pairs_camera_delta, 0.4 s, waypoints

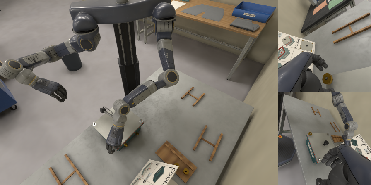R -437 20 794, 5 65 76, 100 0 -6, 40, tips 15 19 124, 21 74 126, 4 74 125, -13 75 122, -28 76 109. L -132 284 796, 5 65 76, 39 -72 58, 52, tips 15 -14 124, 24 -81 125, 6 -81 125, -10 -40 66, -22 -39 60. Base. Camera 916, -5 -65 -76

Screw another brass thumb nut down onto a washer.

R: position x=+0 y=+0 z=+0 grip=+1 thumb thumb_x=+0 thumb_y=+0 thumb_z=+0 index index_x=+0 index_y=-1 index_z=+0 middle middle_x=+0 middle_y=+0 middle_z=+0 ring ring_x=+0 ring_y=+0 ring_z=+0 little little_x=+0 little_y=+0 little_z=+0 | L: position x=+1 y=+4 z=+5 rotation rx=-0.2 ry=-0.2 rz=+0.1 grip=-13 thumb thumb_x=+0 thumb_y=-3 thumb_z=+0 index index_x=+0 index_y=+5 index_z=+0 middle middle_x=+0 middle_y=+5 middle_z=+0 ring ring_x=+0 ring_y=+0 ring_z=+0 little little_x=+0 little_y=+0 little_z=-1
